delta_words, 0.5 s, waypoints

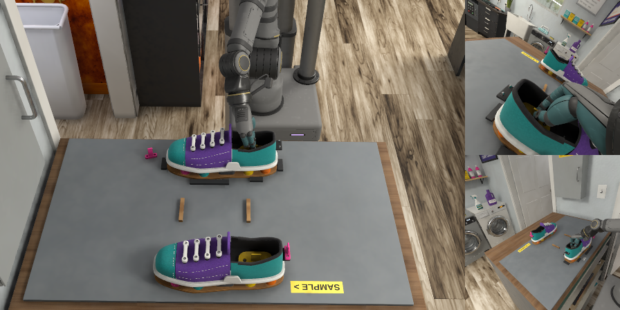R 63 1048 968, 27 96 -7, -11 -4 -99, 0, tips 13 36 104, 14 44 105, 6 38 53. Base. Camera 1997, 1 75 67, 100 -1 0

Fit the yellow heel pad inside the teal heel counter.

R right 1 down 6 tipaway 1t505531481i507469480m500500500 B500500500
